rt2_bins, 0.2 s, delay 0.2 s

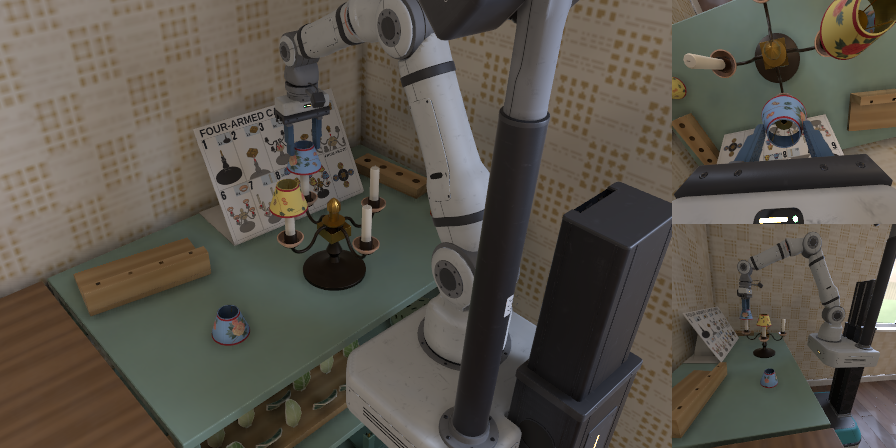R 597 -56 281, 0 0 -100, 17 99 0, 54. Base. Camera -419 694 928, 64 -53 -56, -64 -77 -1

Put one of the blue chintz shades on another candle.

0 128 128 126 128 128 128 139 128 128 128
